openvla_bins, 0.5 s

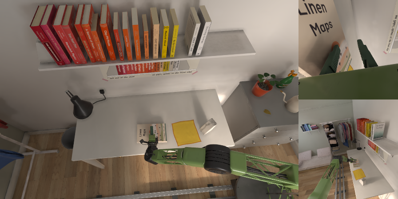R 20 239 1323, -1 -65 76, -2 -76 -65, 51. Base. Camera 2093, -2 -50 -87

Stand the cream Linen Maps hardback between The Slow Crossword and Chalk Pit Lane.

114 196 89 128 124 119 129 128 128 128
